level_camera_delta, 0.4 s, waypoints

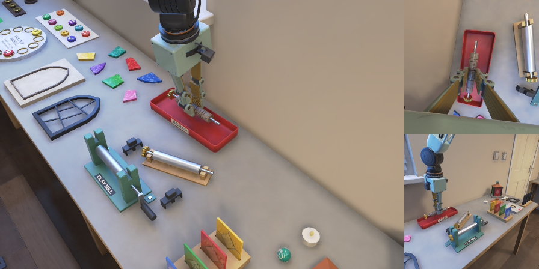R -25 636 739, 11 99 10, -68 15 -71, 23. Camera 702, 0 72 70, 100 0 0

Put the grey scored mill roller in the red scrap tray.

R500531499501500499477
